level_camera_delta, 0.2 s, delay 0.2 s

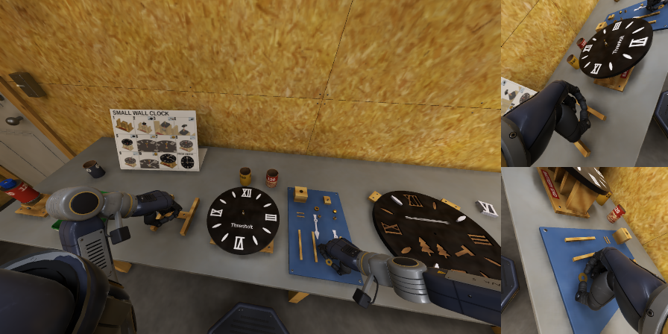R 267 630 179, -2 100 2, -54 -2 84, 8, tips 18 30 106, 18 61 108, 6 44 74, -10 40 66, -21 39 60. L -256 490 258, 0 100 0, -68 0 -73, 0, tips 17 -39 104, 21 -52 107, 7 -44 62, -10 -43 56, -22 -42 50. Base. Camera 634, 0 70 71, 100 0 0

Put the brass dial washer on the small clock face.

R500501500500500500492t501505498i501494497m500500497r500500497l500500498 L500500500500500500501t502488492i502511491m500501505r500502503l501502503 B500500500
